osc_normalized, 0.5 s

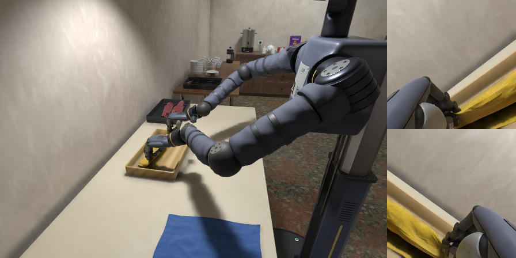R 657 -224 867, 42 0 -91, 91 0 42, 0, tips 15 39 123, 22 49 125, 3 46 125, -13 47 122, -27 49 109. L 667 9 864, 42 0 -91, -91 0 -42, 0, tips 14 -40 124, 23 -51 126, 4 -50 125, -13 -47 122, -28 -49 109. Base. Camera 302 801 1409, 19 -88 -44, -98 -21 -1

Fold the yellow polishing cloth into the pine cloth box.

[-0.067, -0.003, -0.136, -0.004, -0.149, 0.000, 1.00, 0.000, 0.000, 0.000, 0.000, 0.000, 0.000, 0.000, 0.000, 0.000, 0.000, 0.000, 0.000, 0.000, 0.000, 0.000, -0.055, -0.001, -0.116, -0.001, -0.172, 0.000, 1.00, 0.000, 0.000, 0.000, 0.000, 0.000, 0.000, 0.000, 0.000, 0.000, 0.000, 0.000, 0.000, 0.000, 0.000, 0.000, 0.000, 0.000, 0.000]
